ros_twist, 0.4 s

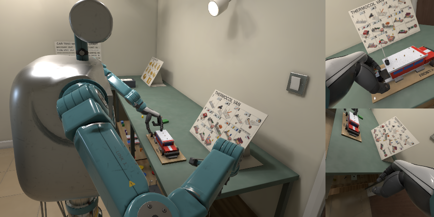R 447 -273 113, 0 0 -100, 69 72 0, 8, tips 16 30 124, 15 63 125, 7 44 75. L 389 295 62, 4 -37 -93, -100 -8 -1, 33, tips 15 -15 124, 13 -83 126, 6 -44 74. Base. Camera 76 -756 600, 30 89 -35, 95 -30 4

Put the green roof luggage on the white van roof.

right_twist: {linear: {x: 0.000, y: 0.000, z: 0.000}, angular: {x: 0.00, y: 0.00, z: 0.00}}
right_gripper: {position: 0.008}
right_thumb: {thumb_x: 0.000, thumb_y: 0.000, thumb_z: 0.000}
right_index: {index_x: 0.000, index_y: 0.000, index_z: 0.000}
right_middle: {middle_x: 0.000, middle_y: 0.000, middle_z: 0.000}
left_twist: {linear: {x: 0.043, y: 0.076, z: 0.026}, angular: {x: 0.14, y: 0.03, z: 0.62}}
left_gripper: {position: 0.032}
left_thumb: {thumb_x: 0.000, thumb_y: 0.000, thumb_z: 0.000}
left_index: {index_x: 0.001, index_y: 0.007, index_z: 0.000}
left_middle: {middle_x: 0.000, middle_y: 0.000, middle_z: 0.000}
cmd_vel: {linear: {x: 0.000, y: 0.000}, angular: {z: 0.000}}
